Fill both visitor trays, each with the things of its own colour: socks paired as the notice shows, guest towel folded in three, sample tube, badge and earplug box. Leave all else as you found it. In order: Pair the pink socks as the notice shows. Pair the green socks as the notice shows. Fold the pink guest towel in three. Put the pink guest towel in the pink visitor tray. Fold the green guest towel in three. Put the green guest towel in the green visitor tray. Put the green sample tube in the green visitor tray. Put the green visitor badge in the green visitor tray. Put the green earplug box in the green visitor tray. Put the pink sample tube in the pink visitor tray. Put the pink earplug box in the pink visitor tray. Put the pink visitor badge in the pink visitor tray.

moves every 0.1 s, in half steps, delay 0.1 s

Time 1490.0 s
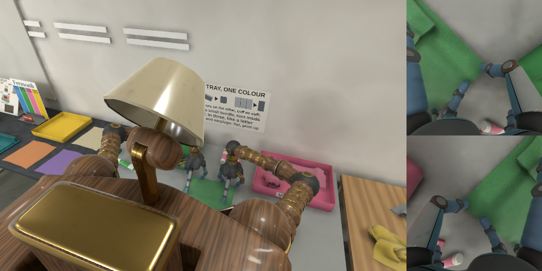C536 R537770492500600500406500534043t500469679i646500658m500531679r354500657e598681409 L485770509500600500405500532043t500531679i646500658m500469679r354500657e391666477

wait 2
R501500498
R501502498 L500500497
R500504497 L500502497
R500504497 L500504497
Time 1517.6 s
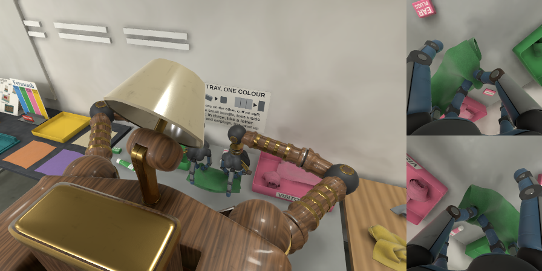C536 R536719461504599510406501535004t500495676i615500677m502520676r384500677e618655393 L492719477504599509407500536008t500509678i598500682m501482678r375500674e386634475

hold
Ri501500499r503500501 Li498500500r501500500
Ri493500503r507500503 Li497500500r502500501
Ri491500503r509500503 Lr503500502
Ri491500504r508500503 Li497500500r505500503
Ri494500502r506500502 Li497500500r504500502
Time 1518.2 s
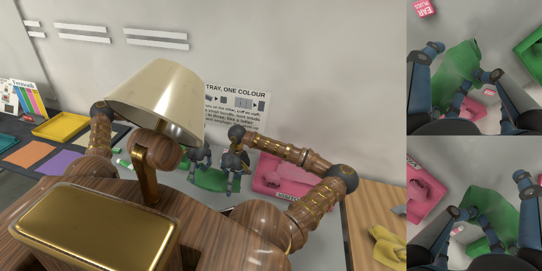C536 R536719461504599510406501535004t500495676i611500679m502520676r390500679e618655393 L492719477504599509407500536008t500509678i593500682m501482678r376500674e386634475

Ri495500501r505500501 Li497500500r499500499
Li497500500r499500499
Ri497500501r503500501 Li497500500r502500501
Ri496500501r504500501 Li497500500r504500502
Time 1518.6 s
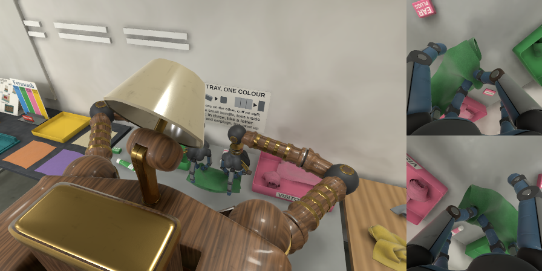C536 R536719461504599510406501535004t500495676i603500681m502520676r397500681e618655393 L492719477504599509407500536008t500509678i590500682m501482678r379500675e386634475

Lr504500502
Li497500500
Ri498500500r502500500 Lr502500501
Ri498500500r502500500 Lr502500501
Ri498500500r502500500 Li498500499
Ri497500500r502500500 B501504500
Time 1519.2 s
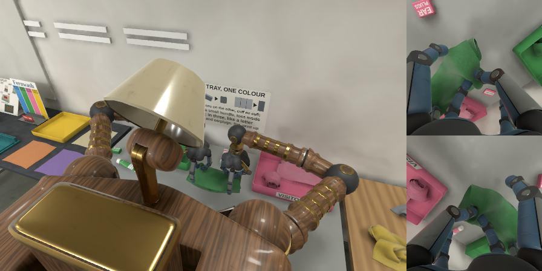C536 R536719461504599510406501535004t500495676i598500682m502520676r402500682e618655393 L492719477504599509407500536008t500509678i586500682m501482678r383500678e386634475

Rr502500500 Li498500499 B502511500
Ri497500500r502500500 Li497500500 B504520500
Ri497500500r502500500 Li496500500 B506528500
Ri497500500r503500500 B507535500
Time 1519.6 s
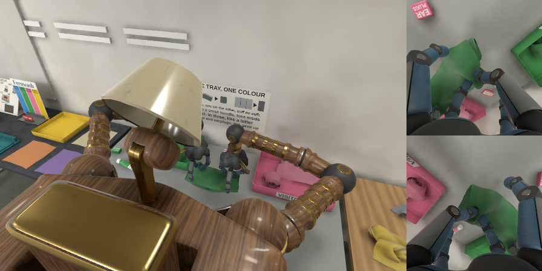C536 R533719463504599510406500535004t500495676i595500682m502520676r404500682e614655396 L489719479503599510407500536008t500510678i584500681m501482678r384500678e382634477

Ri497500500 Li497500499 B508541501
Ri497500500r502500500 Li497500499 B510547501
Ri497500500r502500500 B511552500
Ri497500500r502500500 Li497500499 B512557500
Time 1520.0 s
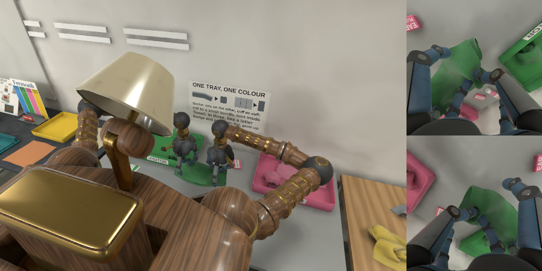C536 R517719473504599510406500535004t500495676i591500682m502520676r407500682e598655406 L472719489504599509406500535008t500510678i579500681m501482678r384500678e366634487

Ri497500500r502500500 Li497500499 B513561500
Ri497500500r502500500 Li497500499 B514564500
Ri497500500r502500500 Li497500499 B514566500
Rr502500500 Li497500499 B514567501
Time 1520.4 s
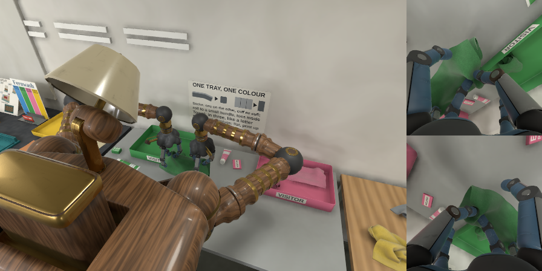C536 R494719487504599510406500535005t500494677i588500682m502519676r409500682e575655420 L449719504504599509406500535008t500510678i575500680m501482678r384500678e343634501

Ri497500500r502500500 B514567501
Rr502500500 B513566500
Ri498500499r502500500 B513565500
Ri498500499r502500499 B513562500
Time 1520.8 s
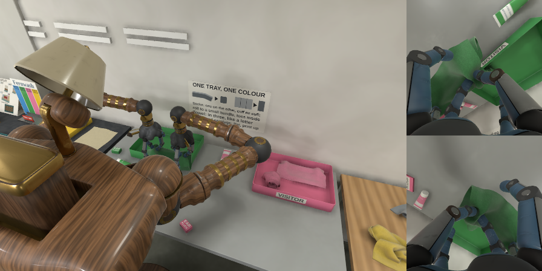C536 R467719503504599510406501535005t500494677i585500682m502519676r411500682e549655436 L423719520504599509406500535008t500510678i573500679m501482678r384500678e317634517

Ri498500499r502500499 B512557500
Ri497500499r502500499 B511552501
Ri496500499r503500500 B510548501
Rr504500500 B509542500
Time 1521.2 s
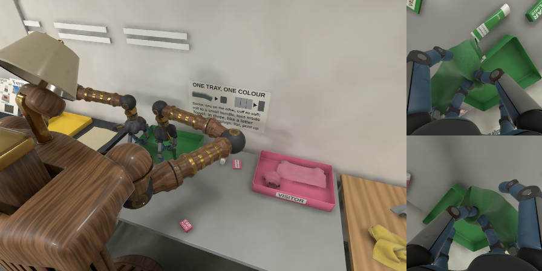C536 R444719518504599510406501535005t500494677i582500681m502519676r414500681e527655450 L400719534504599509406501535008t500510678i572500679m501482678r384500678e294634531

Ri496500499r504500500 B507535500
Ri496500499 B505527500
Ri496500499r503500499 L504498495502500501500 B504519500
Ri496500499 B503512500
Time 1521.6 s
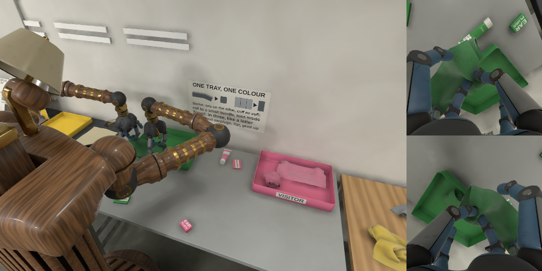C536 R430719526504599510406501535005t500494677i577500680m502519676r418500681e513655459 L386719542504599509406501535008t500509678i572500679m501482678r384500678e280634539

Ri496500499r503500499
Rr503500499
Rr503500499
Rr503500499
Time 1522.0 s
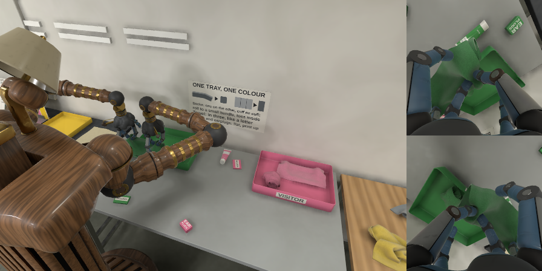C536 R428719528504599510406501535005t500494677i573500679m502519676r422500680e510655460 L384719544504599510406500535008t500509678i572500679m501482678r384500678e278634541

Rr503500499
hold
Rr501500500
hold
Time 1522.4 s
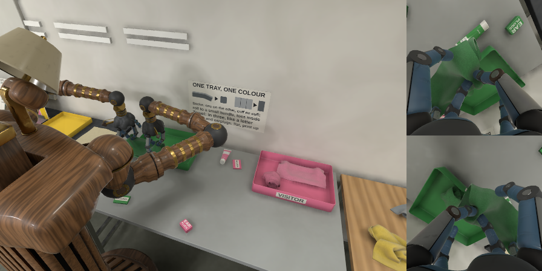C536 R428719528504599510406501535005t500494677i572500679m502519676r425500679e510655460 L384719544504599510406500535008t500509678i572500679m501482678r384500678e278634541

hold
hold
hold
hold
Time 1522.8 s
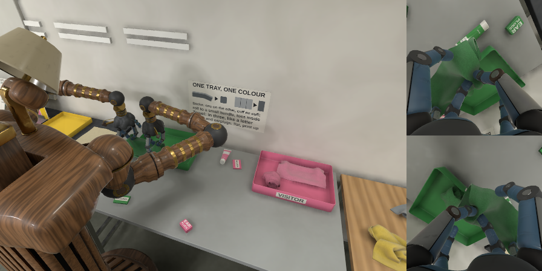C536 R428719527504599510406500535005t500494677i572500679m502519676r425500679e510655460 L384719544504599510406500535008t500509678i572500679m501482678r384500678e278634541

hold
R502500504 L502500504
R505500511 L505500511
R509502519 L509502519
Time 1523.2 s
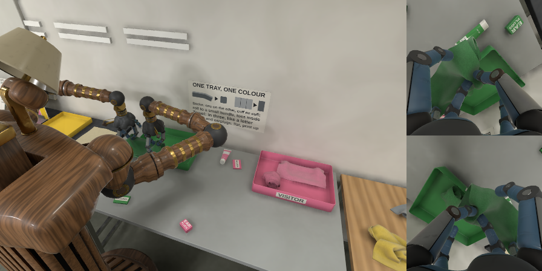C536 R429719528504599510406501535005t500494677i572500679m502519676r425500679e510655461 L384719545504599510406500535008t500509678i572500679m501482678r384500678e278634541

R511504525 L511502525
R514504532499500502500 L513504534499500502500
R516504536 L515504538
R516504539 L518504540e523506506
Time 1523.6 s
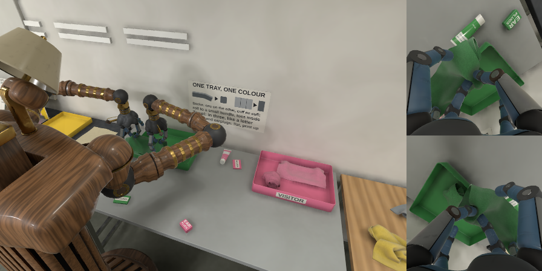C536 R432720535503600509406500535005t500494677i572500679m502519676r425500679e509656462 L387720552503600509406499535008t500509678i572500679m500482678r384500678e281636542

R516504539500500500500 L519504538500500500500
R517504537e487500515 L516504539
R517504537500502500500e485500517 L516504539
R516506539e484502518 L516504539500500500500
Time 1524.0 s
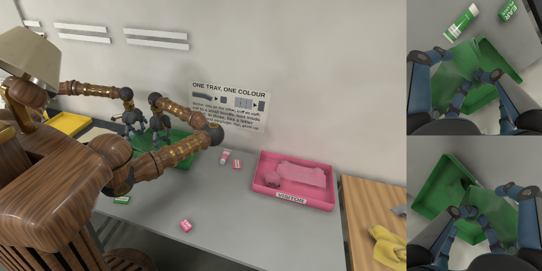C536 R436721544503600508406500535005t500494677i572500679m502519676r425500679e507657464 L391721561502600508406500535008t500509678i572500679m500482678r384500678e286637543

R518506540500500500500e484506518 L516506539
R518502540e487504515 L516502539
R516504536e487500515 L515504538500500500500
R514502532500500500500e484502515 L513502534
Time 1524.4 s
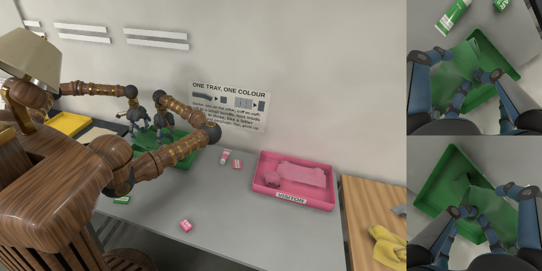C536 R440723554502600507406500535005t500494677i572500679m502519676r425500679e504657467 L395723570502600507406500535008t500509678i572500679m500482678r384500678e291640545

R513502527 L513502527
R509502519 L509502521501500498500
R506504512 L505504514
R503498507 L503496507
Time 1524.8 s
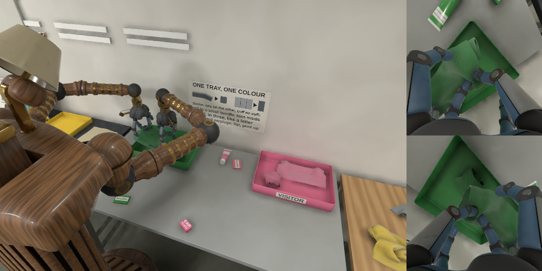C536 R442724559502600506406500535005t500494677i572500679m502519676r425500679e502658470 L398724576502600506406500535008t500509678i572500679m500482678r384500678e295641545

R500496500
hold
hold
hold
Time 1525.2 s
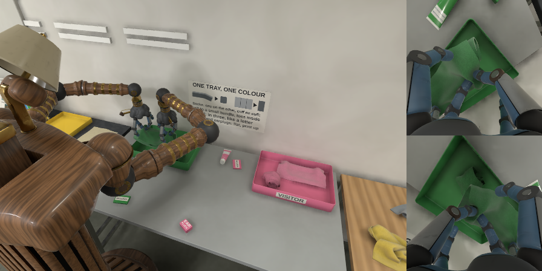C536 R442724560502600507406500535005t500494677i572500679m502519676r425500679e502658470 L398724577503600507406500535008t500509678i572500679m500482678r384500678e296641545

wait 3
R500498497 Lr497500498
Lr501500500
hold
Lr504500502
Lr504500501
hold
hold
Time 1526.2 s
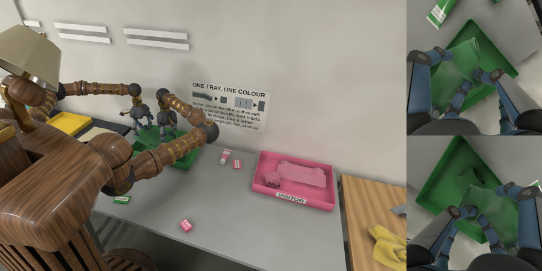C536 R443724560502600507406500535005t500494677i572500679m502519676r425500679e502658470 L398724577503600507406500535008t500509678i572500679m500482678r388500679e296641545

Lr504500501
Lr505500502
Lr505500502
Lr504500501
hold
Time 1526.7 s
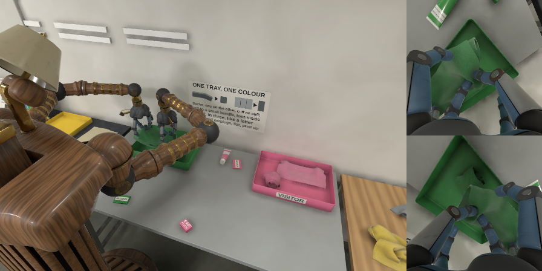C536 R443724560502600507406500535005t500494677i572500679m502519676r425500679e502658470 L398724577503600507406500535008t500509678i572500679m500482678r394500681e296641545

Lr502500500
R502500501 L502500501r503500500
R504500505 L504500505
R506502509 L506502509r504500501
R509504511503500500500 L508504513503500500500r504500501
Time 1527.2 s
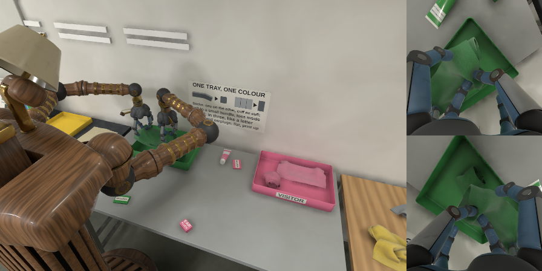C536 R443724561502600507406500535005t500494677i572500679m502519676r425500679e501658470 L399724578503600507406500535008t500509678i572500679m500482678r398500681e296642546

R513506517 L511506515r504500501
R513508519504500498500 L512508518503500500500
R512508518 L512508518504500498500r502500500
R512508518504500498500 L510508517504500498500r502500500
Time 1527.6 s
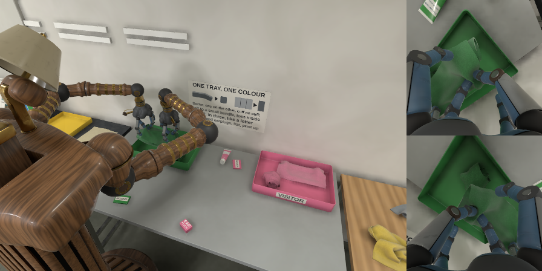C536 R446726565503600509406500535005t500494677i572500679m502519676r425500679e501659471 L402726582503600508406500535008t500509678i572500679m500482678r401500682e299643546

R510510517 L510510517r502500500
R510510517503502500500 L510512517504500501500r502500500
R510510517504500498500 L508512516506500499500r502500500e519506501
R509512514504500498500 L508512516r502500500
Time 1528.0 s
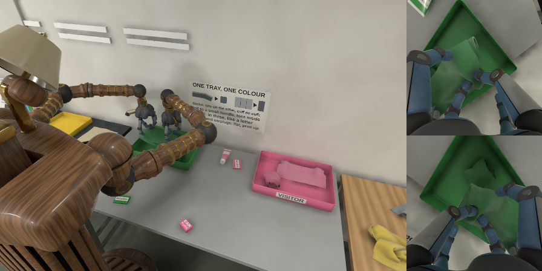C536 R449729570504599510407500536005t500494677i572500679m502519676r425500679e499660472 L404729586503599510406500535008t500509678i572500679m500482678r404500682e303646546

R509512514e491502509 L508510516r502500500
R509512514503500500500 L508512513503500500500r502500500
R508512513504500498500 L506514512504500498500r502500500
R506514512504500498500 L506514512504500498500r502500500
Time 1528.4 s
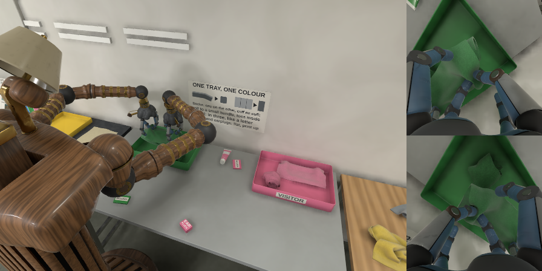C536 R451732574504599512406500535005t500494677i572500679m502519676r425500679e499661473 L406732590504599512406500535008t500509678i572500679m500482678r407500682e305647546

R505516511504500498500 L506516512504500498500r502500500
R506518512 L506516512r502500500e519512501
R507520510503500500500 L505518511503500500500r502500500e517510500
R506520509503500500500 L503522510506500499500r502500500
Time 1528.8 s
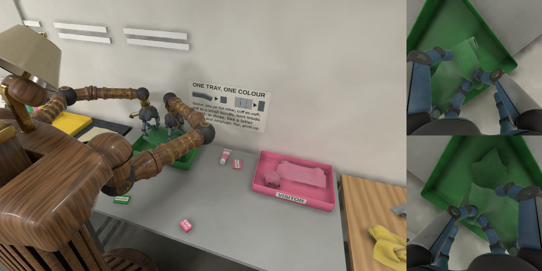C536 R453736577505599514406500535005t500494677i572500679m502519676r425500679e497663474 L408736594505599514406500535008t500509678i572500679m500482678r409500682e307650546

R504522508504500498500 L503524510r502500500
R503520510 L505518511r502500500
R504522508503500500500 L504520508503500500500r502500500
R506520509504500498500 L504520508504500498500r502500500
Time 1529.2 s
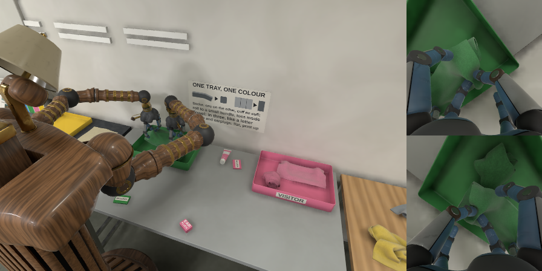C536 R454742579506599516406500535005t500494677i572500679m502519676r425500679e496665474 L409741596506599516406500535008t500509678i572500679m501482678r411500682e309653546

R505518511504500498500 L505520511504500498500r502500499
R503516512 L503518512r502500499
R503510507503500500500 L501510506503500500500r502500499
Lr503500500
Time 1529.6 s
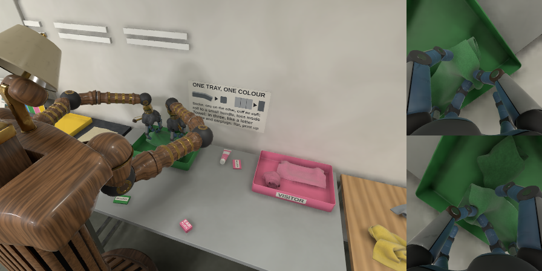C536 R455746582507598517406500535005t500494677i572500679m502519676r425500679e495668475 L411746599506598518406500535008t500509678i572500679m501482678r414500681e311656546

L497496498r504500500
Lr504500500
hold
Lr503500499
hold
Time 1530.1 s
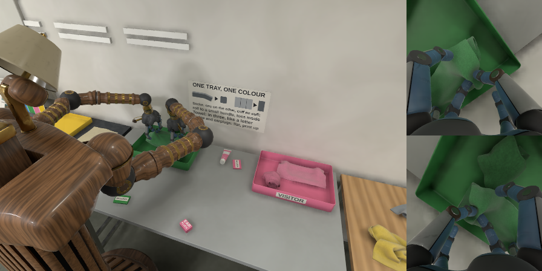C536 R455746582507598518406500535005t500494677i572500679m502519676r425500679e495669475 L410746599507598518406500535008t500509678i572500679m501482678r418500681e310656546

Lr503500499
Lr503500499
R501498498 L498498499r503500499
R500502500 L500502500r503500499
R500506503 L500506503r503500499
R502508504501500498500 L501508506503500500500
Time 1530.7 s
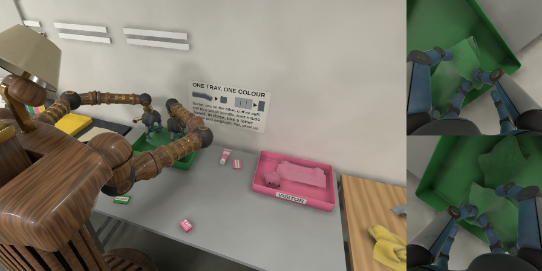C536 R455747583507598518406500535005t500494677i572500679m502519676r425500679e495669475 L411747599507598518406500535008t500509678i572500679m501482678r424500679e311656546

R503510507503500500500 L503510507e516508499
R501512508503500500500 L503514507e518510498
R504514508504500498500 L503514510503500500500e518514498
R503514510 L505514511504500498500e514516498
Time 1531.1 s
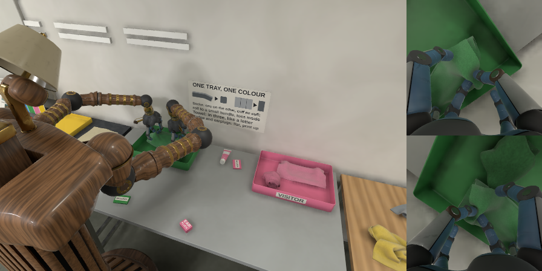C536 R456750585507598520406500535005t500494677i572500679m502519676r425500679e494670476 L411750602507598519406500535008t500509678i572500679m501482678r426500679e312657546

R505512511 L505510511
R505510511504500498500 L503510512504500498500
R505510511 L503510512
R503510512 L503510512
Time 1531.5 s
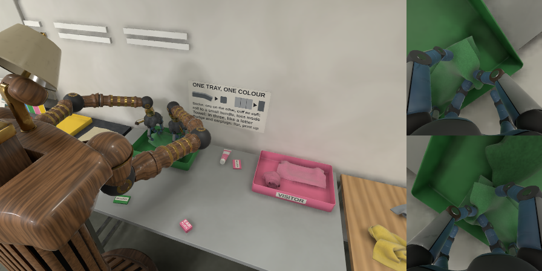C536 R457753588508597522406500535005t500494677i572500679m502519676r425500679e493672476 L413753605508597522406500535008t500509678i572500679m501482678r426500679e314660546

R505508514503500500500 L503510512503500500500
R505508514 L503510512
R505508514 L505508514
R505508514501500498500 L504506515
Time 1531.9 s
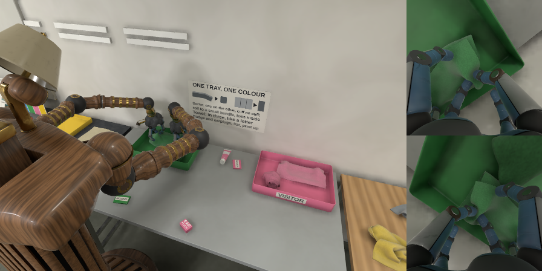C536 R458755591508597523406500535005t500494677i572500679m502519676r425500679e491673478 L414756608508597522406500535008t500509678i572500679m501482678r426500679e316662546

R505508514 L505506514503500500500
R505506514 L504506515
R507504515503500500500 L505506514
R505504514 L506504512501500498500
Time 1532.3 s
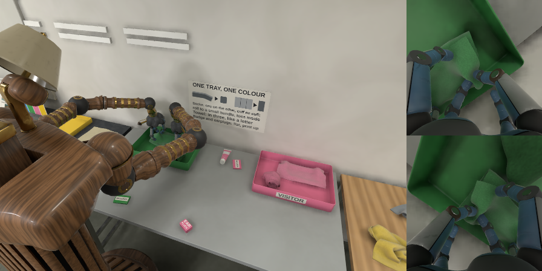C536 R460757595509597523406500535005t500494677i572500679m502519676r425500679e488674480 L415757612508597523406500535008t500509678i572500679m501482678r426500679e320664545

R503502510 L503502510
R501500506 L500500507
R500498503 L499498504
R500498500501502498500 L500498500
